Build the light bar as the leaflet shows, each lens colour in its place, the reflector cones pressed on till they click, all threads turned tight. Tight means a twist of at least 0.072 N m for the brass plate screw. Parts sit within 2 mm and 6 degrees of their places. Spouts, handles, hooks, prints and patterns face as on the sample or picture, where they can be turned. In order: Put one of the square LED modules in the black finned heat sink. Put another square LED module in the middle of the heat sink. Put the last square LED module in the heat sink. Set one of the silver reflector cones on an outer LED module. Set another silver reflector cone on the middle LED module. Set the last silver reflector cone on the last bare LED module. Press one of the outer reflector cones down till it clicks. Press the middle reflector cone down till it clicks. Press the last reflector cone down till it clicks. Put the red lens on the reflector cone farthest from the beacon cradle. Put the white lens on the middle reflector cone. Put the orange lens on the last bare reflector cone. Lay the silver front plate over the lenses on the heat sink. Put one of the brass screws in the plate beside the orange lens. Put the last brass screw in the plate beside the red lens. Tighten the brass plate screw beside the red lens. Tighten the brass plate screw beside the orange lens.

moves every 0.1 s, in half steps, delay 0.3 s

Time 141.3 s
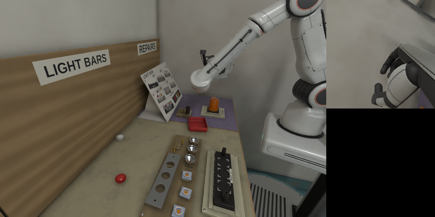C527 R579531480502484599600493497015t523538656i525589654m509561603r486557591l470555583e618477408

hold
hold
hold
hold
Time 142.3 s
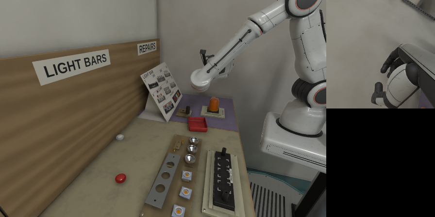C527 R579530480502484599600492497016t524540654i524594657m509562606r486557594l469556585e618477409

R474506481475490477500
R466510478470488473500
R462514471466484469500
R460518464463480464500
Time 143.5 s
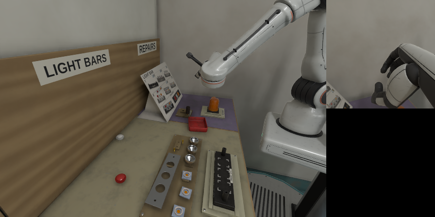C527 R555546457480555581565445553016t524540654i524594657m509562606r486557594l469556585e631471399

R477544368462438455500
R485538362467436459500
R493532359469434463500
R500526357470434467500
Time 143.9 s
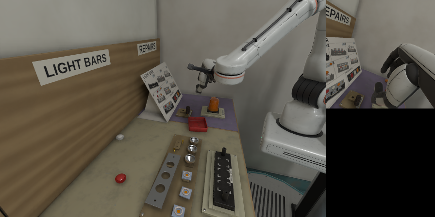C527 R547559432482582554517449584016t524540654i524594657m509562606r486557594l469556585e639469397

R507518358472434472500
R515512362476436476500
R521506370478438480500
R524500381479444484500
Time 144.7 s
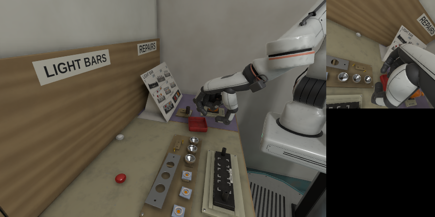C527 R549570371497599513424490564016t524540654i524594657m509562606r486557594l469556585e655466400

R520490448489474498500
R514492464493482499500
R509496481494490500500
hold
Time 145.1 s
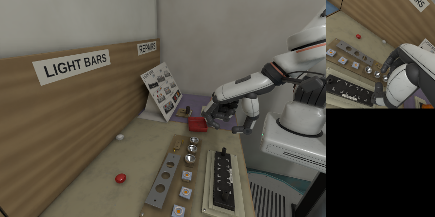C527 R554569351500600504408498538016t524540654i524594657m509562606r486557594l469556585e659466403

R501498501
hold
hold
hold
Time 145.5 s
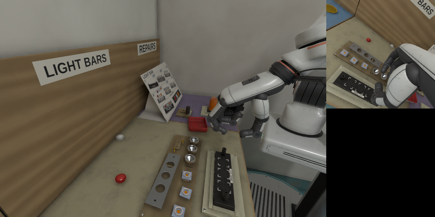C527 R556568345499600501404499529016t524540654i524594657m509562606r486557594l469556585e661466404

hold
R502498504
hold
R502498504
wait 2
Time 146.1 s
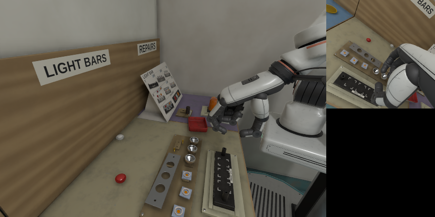C527 R556568345500600500404500529016t524540654i524594657m509562606r486557594l469556585e661466404

hold
R501506501e499508499
R501520501e499522499
R501536501e499536499
R501548501e497542497
R501552501e496542496
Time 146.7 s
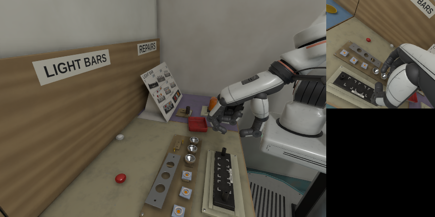C527 R556569346500600500404500529016t524540654i524594657m509562606r486557594l469556585e661468404

R500544503e499540499
R500536503e500540500
R501538501e500542500
R501534501e501542501
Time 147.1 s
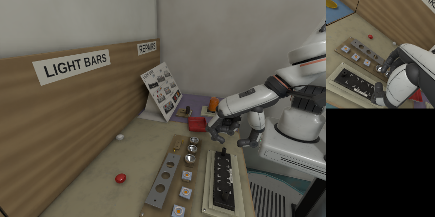C527 R556579346500600500404500529016t524540654i524594657m509562606r486557594l469556585e660475404

R501522501e503538503
hold
hold
hold
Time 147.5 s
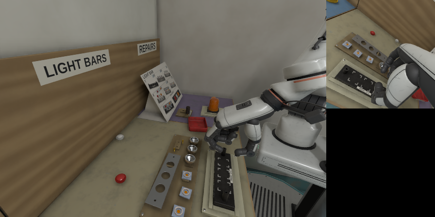C527 R556588346500600500404500529016t524540654i524594657m509562606r486557594l469556585e661486404

hold
hold
R501524501
R501550501
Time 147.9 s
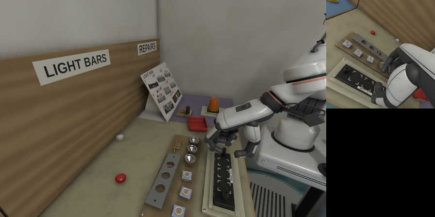C527 R556588346500600500404500529016t524540654i524594657m509562606r486557594l469556585e661486404

R501566501501500499500
R501566501
R503560503
R503544503
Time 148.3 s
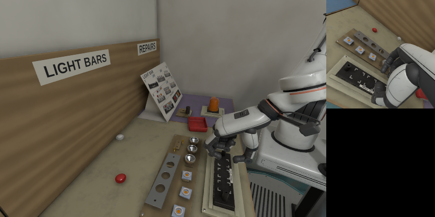C527 R556597345500600501404500529016t524540654i524594657m509562606r486557594l469556585e658486401

R501528501
R500516500
R501512501
R503510503
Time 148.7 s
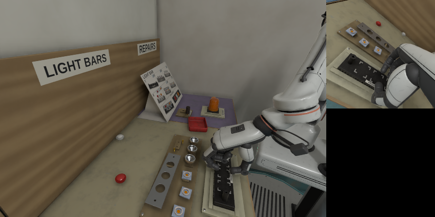C527 R557607345500600501404500529016t524540654i524594657m509562606r486557594l469556585e653486398

R503508503499500499500
hold
Rt500503499i500498500m500500498r500500498l501500498
Rt501506498i501495499m500499495r500500496l501501496
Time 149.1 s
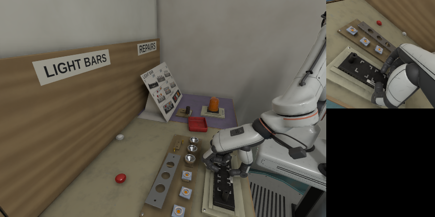C527 R556609345500600500404499529016t524540654i524593655m509562606r486557594l469556585e653486397

R504504501t501507498i501494499m500500497r500500497l501500497
R501490501t500503499i500498500m500500499
R496472496t499496501i499504502m500501502r500500502l500499502
R475458483t499493502i499506502m500500503r500500503
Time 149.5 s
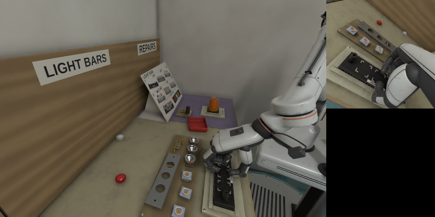C527 R556609345500600500404500529010t525544653i525589654m509561602r486557591l470556582e653487397

R455456467t500494502i499505502m500500503l500500503
R438466452
R429478447
R427488444t500499500
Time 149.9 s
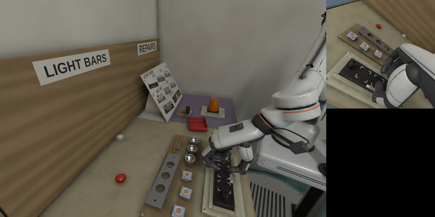C527 R553603343500600500404500529015t524541654i524593656m509561604r486557593l470555583e653487397

R425494443500498503500
R427500444
R427506444
R428514445
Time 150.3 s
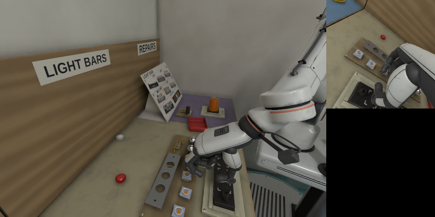C527 R536599329501600501404501529018t524538654i524594656m509561605r486557594l470556585e638491385

R435522449
R456528465
R479530484
R494518495
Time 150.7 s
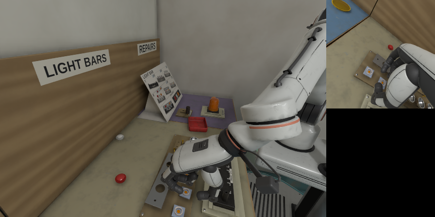C527 R522601318502600501404501529018t524538654i524594656m509561605r486557594l470556585e628497376

hold
hold
hold
hold
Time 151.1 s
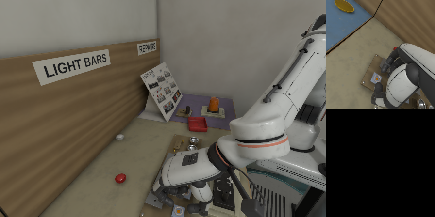C527 R517606314501600501404500529018t524538654i524595657m509561605r486557594l470556585e622502371

hold
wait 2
R496512502
R492524503
R493526505497500500500
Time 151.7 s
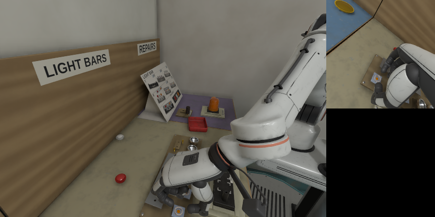C527 R517606314500600501404500529018t524538654i524595657m509561605r486557594l470556585e622501371

R497516503
R503508503
R501502501
hold
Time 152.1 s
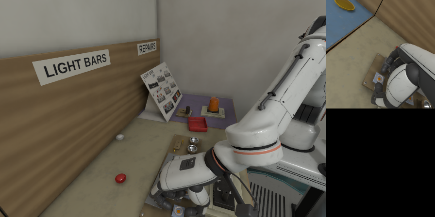C527 R515611315500600500404500529018t524538654i524595657m509561605r486557594l470556585e620503370

hold
Rt500504500i500497500
Rt500506500i500495500
Ri501495500
Ri501495500
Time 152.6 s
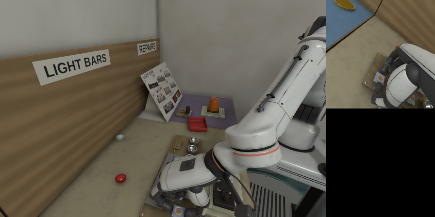C527 R515611315500600499404500529018t524538655i524594657m509561605r486557594l470556585e620503370

Rt500497500i500499500
Rt500500499i500497498m500501498r500500498l500500498
Rt500502498m500499495r500500496l501500496
Rt501504499i501496499m500500495r500500496
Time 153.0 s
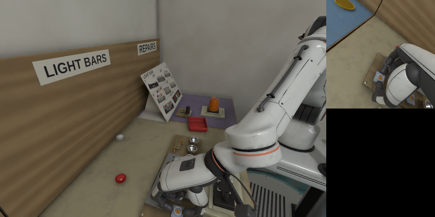C527 R515611315500600499404500529011t524543655i525590657m509561605r486557594l470556585e620503370

Rm500500495r500500496l501501496
Rm500500495r500500496l501501496
Rm500500496r500500496
R501498501t500504499m500500496r499501496l500501497
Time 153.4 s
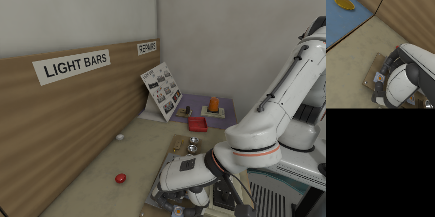C527 R515611315500600499404500529012t524542654i525589656m509561600r486557590l470556581e620503370

R503488503
R507474504m500501497r499501497l500501498
R523448510
R543432521i500496498m500502498r500502498l500501498
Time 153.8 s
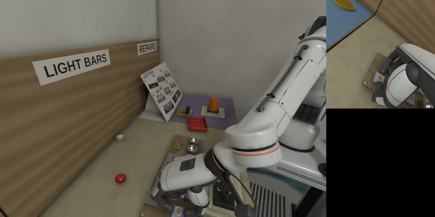C527 R516611315500600500404500529012t524542655i525589657m509561595r486557585l470557576e620503370

R567436534501502499500
R584454541501504499500
R596476546
R600494548501502499500
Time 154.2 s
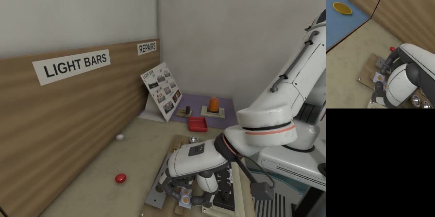C527 R522600318500600499404500529013t524542655i525589657m509563592r486559582l469559574e626498375

R597516545
R585534540503504497500
R555546528
R525546514
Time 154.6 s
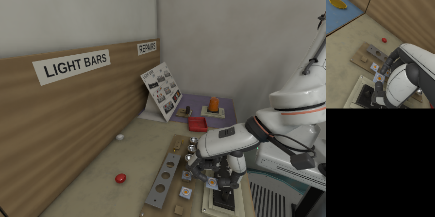C527 R542596328499600499405499531013t524542655i525589657m509564591r486559582l469559574e641490386

R509530505500500497500
hold
R503500503
hold
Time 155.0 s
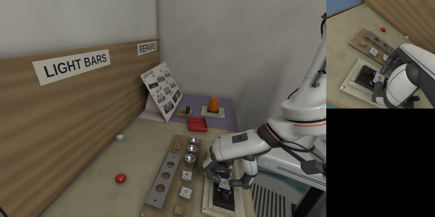C527 R552605332500600500405500532013t524542655i525589657m509564591r486559582l469559574e647488390

hold
R500500503493500502500
R500500503487498505500
R500498506485498505500
R502498504485498505500
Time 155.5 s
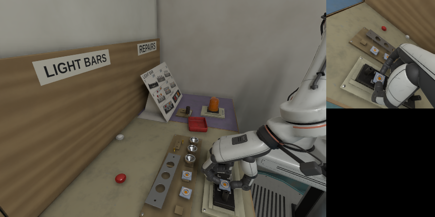C527 R552606332500600499405500532013t524542655i525589657m509564591r486559582l469559574e646488390

R503502503
R501504501496500502500
R500506503
R500508503
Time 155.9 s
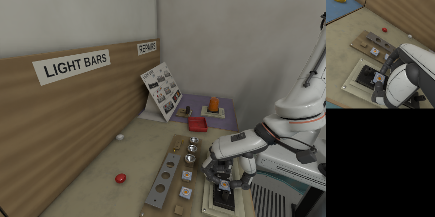C527 R552607332497599489405500531013t524542655i525589657m509564591r486559582l469559574e650487394

hold
hold
hold
Rt500502499i500498499
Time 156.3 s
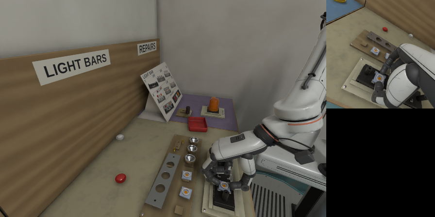C527 R552608332496599488405500531013t524542655i525589656m509564591r486559582l469559574e649487393

Rt500500499i500499500
Rt500499500i500501500
Rt500498500i500502500
Rt500497500i500503500
Rt500497500i499505500m500499506r500498504l501498503
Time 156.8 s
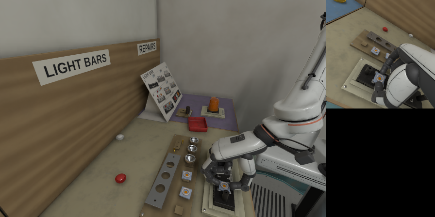C527 R552608332496599488405500531013t524541655i525589656m509564591r486559582l469559574e649487393

Rm500498509r500496505l501497505
Rm500499510r500499508l500499503
Ri500501500m500500507r500500506l501498504
Rm500500504r500501505l501498504
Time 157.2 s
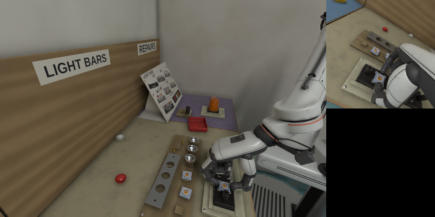C527 R552608332496599488405500531018t524538655i524593656m509563595r486558584l469557576e649487393

R499490501m500500503r500500503
R497474500r500500503l500500502
R480462498503502500500l500501502
R453458495507504498500
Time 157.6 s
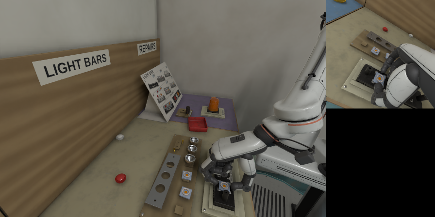C527 R552608332496599488405500531019t524538655i524595657m509562604r486557592l470554581e649487393

R427468491508504497500t500501500l500501502
R416484488510506495500
R412500487511506497500
R416514488510506498500
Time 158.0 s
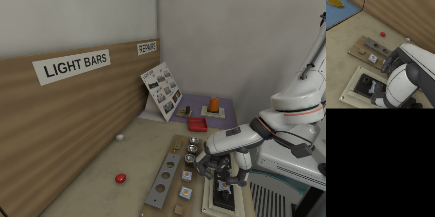C527 R545600331497600491405500533019t524538655i524595657m509562605r486557594l470555584e648487393

R434524492508504500500
R464530495504502501500
R489524498
R499512501
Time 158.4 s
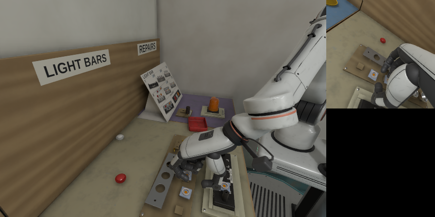C527 R527601329501600499407501537018t524539655i524595657m509562605r486557594l470556585e633493382

hold
hold
hold
R497512503
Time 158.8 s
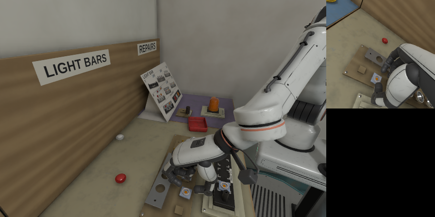C527 R524606328501600500407501537018t524539655i524595657m509562605r486557594l470556585e628496378

R493526505501500501500
R494528503
R499518501
R501508501
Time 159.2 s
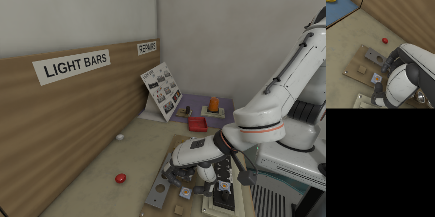C527 R523607329500600500407500537018t524539655i524595657m509562605r486557594l470556585e628496378

hold
R501498501
hold
Rt500502500i500497500
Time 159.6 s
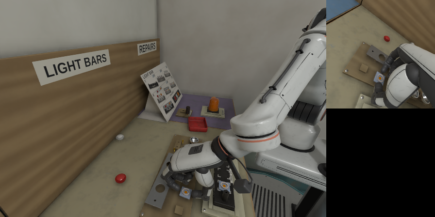C527 R522611329500600501407500537018t524539655i524595657m509562605r486557594l470556585e626497377

Rt500504500i500495500
Rt500504500i501495500
Rt500503500i501495500
Rt500502500i500500499
Rt500498500i500499500
Rt500500499i500497499m500500498r500500498l501500499
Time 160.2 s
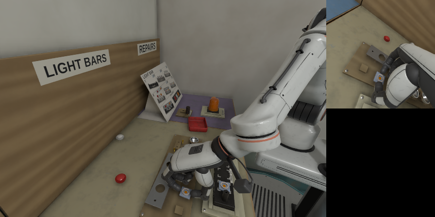C527 R522611329500600501407499537013t524542655i525591657m509562605r486557594l470556585e626497377

Rt500502499i500495499m500499495r500500496l501501496
Ri500495499r500500496
Rt501504499i501496499m500500495r500500496l501500496
Rm500500495r500500496l500501497
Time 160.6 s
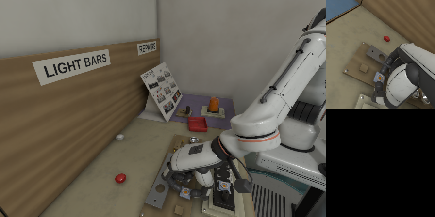C527 R522611329500600501407499537012t524542655i525589657m509562605r486557594l470556584e626497377

Rr500500496l500501497
Rt500504498m500500496r500501496l500501497
R501498501
R501490501m500501497r499501497l500501497
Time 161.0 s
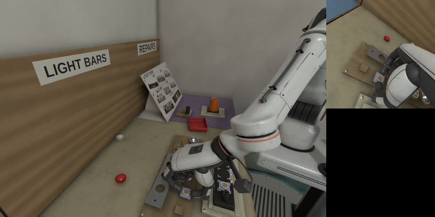C527 R522611329500600501407499537012t525541655i525588657m509561597r486557587l470557579e626497377

R506478503
R520462510m500502498r499502498
R541450521
R564452531500498500500
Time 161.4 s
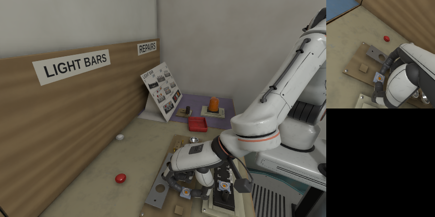C527 R523611329500600501407500537012t524541655i525588657m509562594r486558584l470558576e626497377

R581466536500496500500
R590482541501496499500
R588492542500496497500
R587506541500496497500
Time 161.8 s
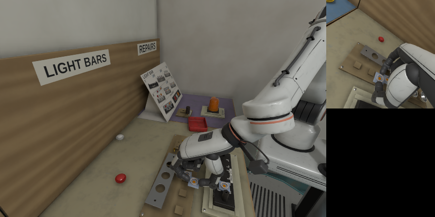C527 R533601334499600500407499536013t524541655i525588657m509564592r486559582l469559574e639490386

R578518536501496499500
R549528523
R522532512
R506522503501500496500
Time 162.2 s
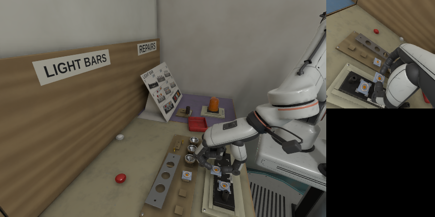C527 R549600342499600500406499534013t524541655i525588657m509564592r486559582l469559574e651487395

hold
R501498501
hold
hold
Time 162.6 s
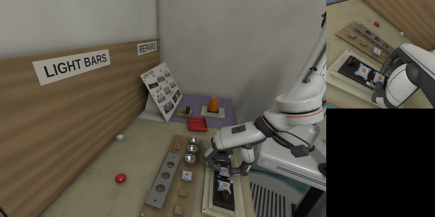C527 R556606345499600501405499533013t524541655i525588657m509564592r486559582l469559574e653487397

hold
R499502501500502500500
R499504501
R500508503500502500500
R500508503
